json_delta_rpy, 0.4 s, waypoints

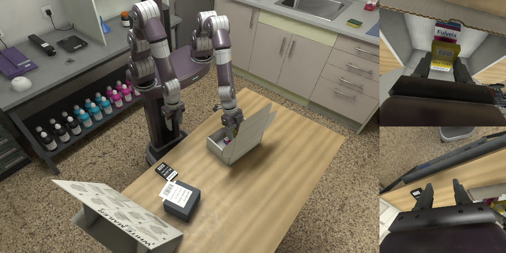R 338 -201 143, 1 1 -100, 0 100 1, 49. L 532 17 88, 41 1 -91, -4 100 0, 54. Base. Camera 1009 -612 993, -54 40 -74, 61 79 -1

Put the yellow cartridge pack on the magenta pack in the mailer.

{"right": {"position": {"x": -0.1, "y": 0.1, "z": 0.1}}, "left": {"position": {"x": -0.8, "y": 0.5, "z": -30.0}, "rotation": {"roll": 0.2, "pitch": -0.6, "yaw": 0.1}, "grip": 0.74}, "base": {"forward": 0.1, "left": 0.0, "turn_left": 0.0}}
